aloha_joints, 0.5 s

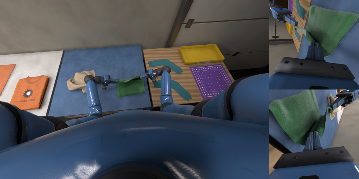R joints 12 8 88 56 -94 7, 508 -116 910, 15 81 -56, 17 54 82, 4. L joints 12 4 92 56 -95 8, 488 118 910, 15 -81 -56, -17 54 -82, 5. Torso joints 734. Base. Head -6 67. Camera 87 -6 1635, 38 -4 -92, -11 -99 0
[0.218, 0.073, 1.604, 0.975, -1.656, 0.140, 0.06, 0.204, 0.131, 1.532, 0.975, -1.645, 0.129, 0.04, 0.734, 0.000, 0.000, 0.000, -0.106, 1.174]

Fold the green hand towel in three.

[0.225, 0.051, 1.615, 0.973, -1.677, -0.039, 0.07, 0.214, 0.109, 1.544, 0.971, -1.669, -0.053, 0.07, 0.734, 0.000, 0.000, 0.000, -0.106, 1.174]
